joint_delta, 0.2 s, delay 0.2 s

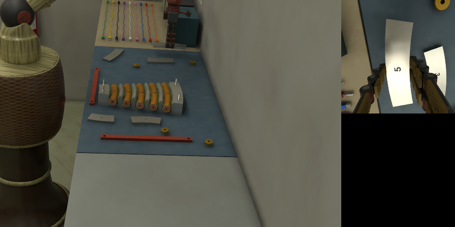R joints -43 59 11 45 0 64 -141, 628 560 74, -1 0 -100, 7 -100 0, 45. Torso joints 277. Base. Camera 641 -1599 935, 1 86 -51, 99 4 10

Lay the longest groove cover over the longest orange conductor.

R547366543621502472609490 B500500500
